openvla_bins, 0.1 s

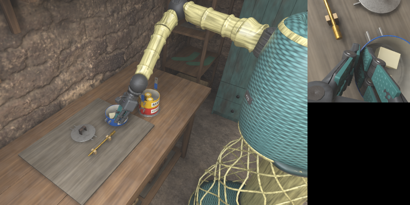R -182 88 1086, -48 79 39, -37 -59 72, 9. Base. Camera 824, 4 -77 -63

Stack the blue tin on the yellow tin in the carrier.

128 120 121 128 128 128 1 128 128 128
